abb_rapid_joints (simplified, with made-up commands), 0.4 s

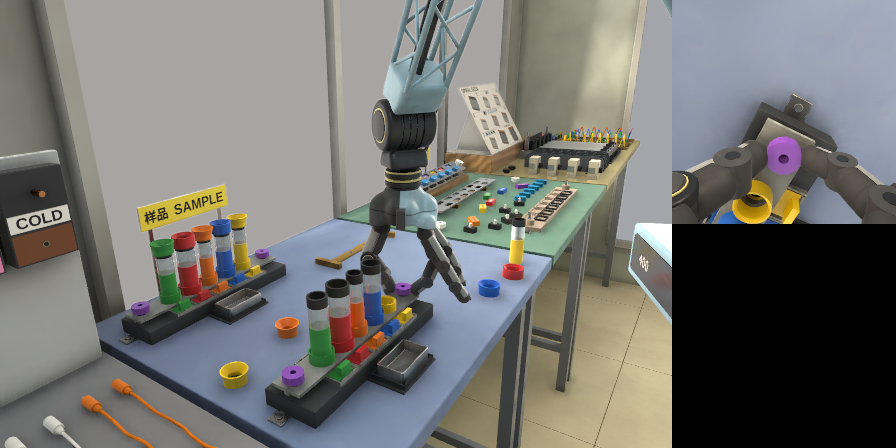R joints -29 34 -52 131 48 36 118, 521 -121 62, 0 0 -100, -100 -6 0, 24, tips 0 -25 175, 30 98 175, 0 22 177, -30 102 174. Torso joints 505. Base. Camera 428 648 426, 25 -92 -31, -97 -25 -4
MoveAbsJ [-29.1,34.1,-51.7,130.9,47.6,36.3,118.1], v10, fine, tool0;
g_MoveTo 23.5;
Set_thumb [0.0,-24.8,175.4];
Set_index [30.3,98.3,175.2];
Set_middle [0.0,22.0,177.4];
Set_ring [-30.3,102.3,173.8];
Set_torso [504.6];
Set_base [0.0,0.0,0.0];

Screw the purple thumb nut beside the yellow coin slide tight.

MoveAbsJ [-29.5,34.0,-52.3,130.8,47.4,36.8,119.6], v10, fine, tool0;
g_MoveTo 25.6;
Set_thumb [0.0,-25.7,175.4];
Set_index [30.3,98.5,175.4];
Set_middle [0.0,23.5,177.6];
Set_ring [-30.3,103.8,173.3];
Set_base [0.1,0.0,0.0];
